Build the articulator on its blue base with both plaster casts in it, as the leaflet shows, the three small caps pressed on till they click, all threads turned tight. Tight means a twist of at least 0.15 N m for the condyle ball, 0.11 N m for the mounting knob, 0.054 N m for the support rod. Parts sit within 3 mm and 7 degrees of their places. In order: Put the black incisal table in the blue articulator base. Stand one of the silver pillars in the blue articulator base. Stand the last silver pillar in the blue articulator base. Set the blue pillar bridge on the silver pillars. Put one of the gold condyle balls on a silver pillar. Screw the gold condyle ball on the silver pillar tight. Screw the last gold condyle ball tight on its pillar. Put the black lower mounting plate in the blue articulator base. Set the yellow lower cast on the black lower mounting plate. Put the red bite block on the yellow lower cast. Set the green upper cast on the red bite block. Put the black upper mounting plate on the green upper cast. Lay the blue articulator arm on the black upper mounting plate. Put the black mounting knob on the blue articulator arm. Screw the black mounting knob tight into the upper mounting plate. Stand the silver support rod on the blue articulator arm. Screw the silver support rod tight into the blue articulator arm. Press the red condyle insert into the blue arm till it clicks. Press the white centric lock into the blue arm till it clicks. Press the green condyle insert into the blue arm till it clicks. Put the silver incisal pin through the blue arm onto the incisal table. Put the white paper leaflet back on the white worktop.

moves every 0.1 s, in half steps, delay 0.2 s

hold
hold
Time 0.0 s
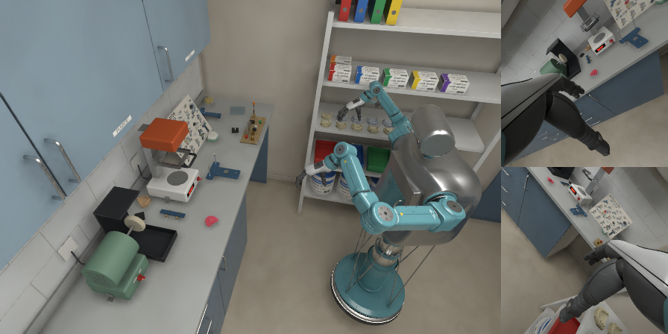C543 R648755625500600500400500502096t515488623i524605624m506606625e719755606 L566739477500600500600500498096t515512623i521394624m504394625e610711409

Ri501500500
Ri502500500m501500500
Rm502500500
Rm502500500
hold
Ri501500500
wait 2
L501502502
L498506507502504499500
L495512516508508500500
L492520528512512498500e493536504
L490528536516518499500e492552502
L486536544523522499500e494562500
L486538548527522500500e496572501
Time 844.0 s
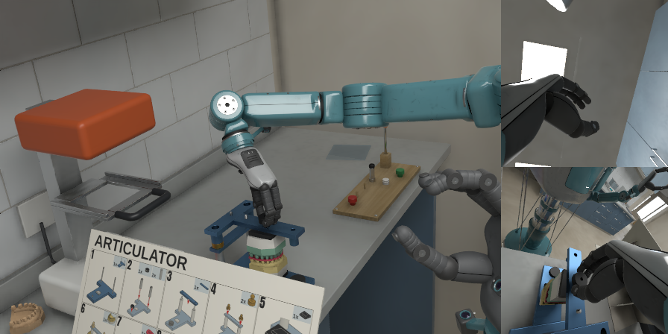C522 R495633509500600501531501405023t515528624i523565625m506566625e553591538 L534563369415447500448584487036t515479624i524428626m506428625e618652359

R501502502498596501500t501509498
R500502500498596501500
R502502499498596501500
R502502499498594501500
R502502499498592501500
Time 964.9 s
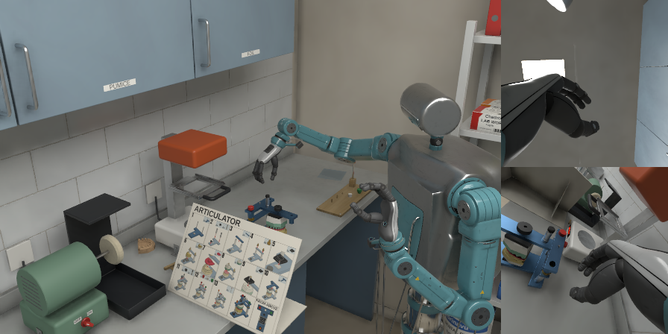C522 R515696704498600499410498456034t515522625i524571625m506572625e600679728 L569637533416447488450584480036t515479624i524428626m506428625e653727534

R543502597500532497500
R544502598503534497500
R546502597503534497500
R545502595500534497500
R543504597500534497500
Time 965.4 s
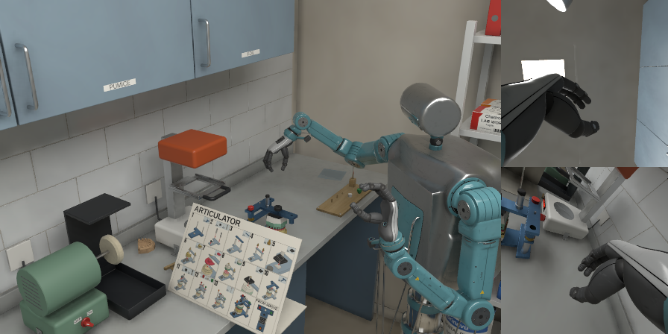C522 R527696730498600499401498486034t515522625i524571625m506572625e611685729 L569637533416447488450584480036t515479624i524428626m506428625e653727534

R544504598502534496500
R546504597503534497500
R545504595502534499500
R542504592500532497500
R538504580500528497500
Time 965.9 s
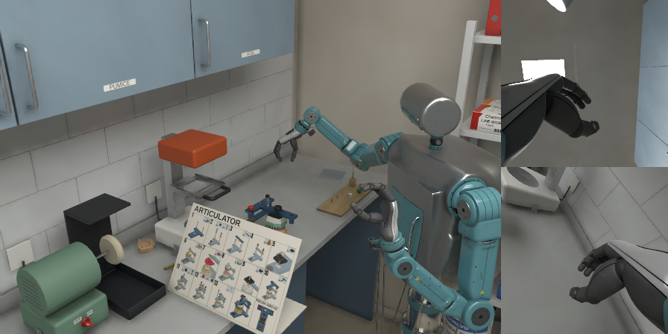C522 R538696757499600500402499517034t515522625i524571625m506572625e616687729 L569637533416447488450584480036t515479624i524428626m506428625e653727534

R531504563500522497500
R516504536502512499500
R505502512502504499500
hold
hold
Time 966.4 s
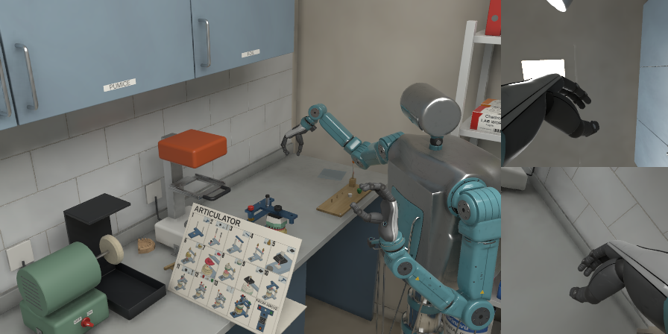C522 R545696771500600500406500533034t515522625i524571625m506572625e617685730 L569637533416447488450584480036t515479624i524428626m506428625e653727534

hold
B500501499
B502506492
B505516478
R500498497 B508527462
B512537449
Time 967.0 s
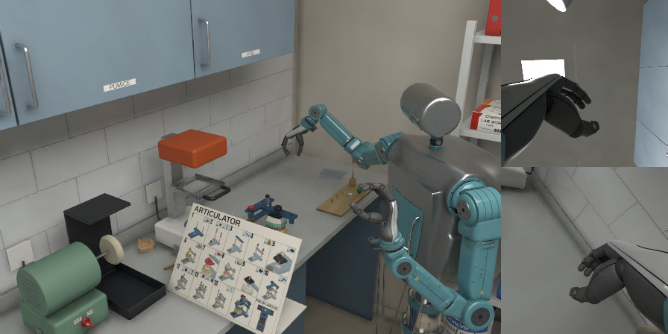C522 R547696771500600500406500535034t515522625i524571625m506572625e621685727 L567637533416447490450584481036t515479624i524428626m506428625e651727531

B514543439
B516547434
B516548433
B516546435
B514541441
